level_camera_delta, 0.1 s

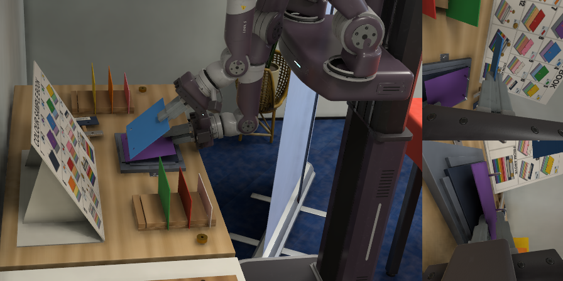R -39 952 1705, -96 22 -19, -22 -98 -3, 15. L -47 803 1537, -72 69 -8, -67 -72 -16, 1. Base. Camera 996, 4 49 87, 100 -9 0

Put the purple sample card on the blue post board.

R499500500500500500499 L500500500500500500499
